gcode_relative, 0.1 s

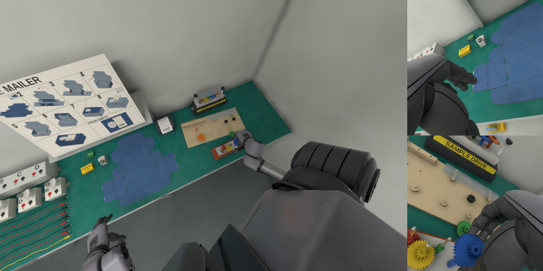R 224 -391 914, 0 1 -100, 77 -64 -1, 42, tips 15 15 125, 23 72 125, 5 73 125, -12 43 56, -28 40 51. L 381 348 1005, 0 0 -100, -100 0 0, 96, tips 15 12 123, 26 -105 124, 5 -106 125, -16 -106 122, -40 -102 103. Base. Camera 197 -42 1729, 24 -27 -93, -74 -67 0

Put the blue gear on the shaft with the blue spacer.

T1 G91 G1 X-0.5 Y0.5 Z-2.6 A0.0 B0.0 C0.0 S27.1
